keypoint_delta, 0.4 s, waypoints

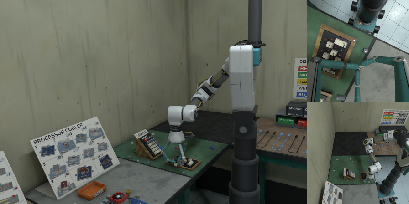R 86 699 1373, -1 100 0, -65 -1 -76, 9, tips 0 -4 166, 13 6 168, -13 6 168. Base. Camera 724, -1 24 97, 100 6 0

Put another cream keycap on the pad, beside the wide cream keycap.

R515495518484500499518500503t500500500i496500498m504499498
